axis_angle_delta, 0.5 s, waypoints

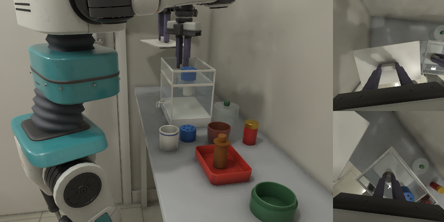R 482 42 194, 1 0 -100, 23 -97 0, 20. L 553 263 272, 0 0 -100, -23 -97 0, 49. Base. Camera -216 -767 420, 57 74 -37, 80 -60 2

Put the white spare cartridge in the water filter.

right position: 0.0 0.0 0.1; rotation: -0.27 0.96 0.11 0.6; gripper: 4.4
left position: 0.2 0.1 0.0; rotation: -0.23 0.97 0.02 0.2; gripper: 3.9
base: 0.0 0.0 0.0
